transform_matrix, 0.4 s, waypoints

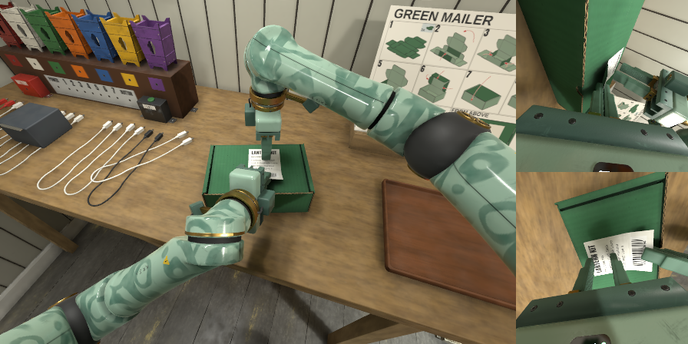R 550 -19 105, 0 0 -100, -100 -1 0, 30. L 468 -16 97, 84 -35 -42, 44 -1 90, 0. Base. Head 0 49. Camera 162 0 468, 66 0 -75, 0 -100 0
right matrix: 0.008 -1.000 -0.002 0.550 -1.000 -0.008 0.002 -0.019 -0.002 0.002 -1.000 0.105; gripper: 0.030
left matrix: 0.316 0.443 0.839 0.468 0.937 -0.011 -0.348 -0.016 -0.145 0.896 -0.419 0.097; gripper: 0.000
base: 0.000 0.000 0.000
head: -0.002 0.851

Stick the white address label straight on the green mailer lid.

right matrix: 0.008 -1.000 0.001 0.550 -1.000 -0.008 0.005 -0.019 -0.005 -0.001 -1.000 0.088
left matrix: 0.315 0.458 0.831 0.468 0.937 -0.010 -0.349 -0.016 -0.151 0.889 -0.433 0.097; gripper: 0.015
